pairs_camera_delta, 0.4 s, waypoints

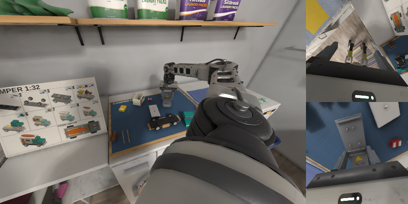R 101 -31 726, 0 81 59, -99 -8 11, 55. L -408 73 111, 0 81 59, 53 -50 69, 110. Base. Head -58 36. Camera 469, 0 -81 -59

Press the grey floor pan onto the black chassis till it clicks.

R: position x=-16 y=+22 z=-49 rotation rx=-0.2 ry=-29.8 rz=-21.6 grip=-9 | L: position x=+0 y=+0 z=+0 | base forward=+0 left=+0 turn_left=+0.0
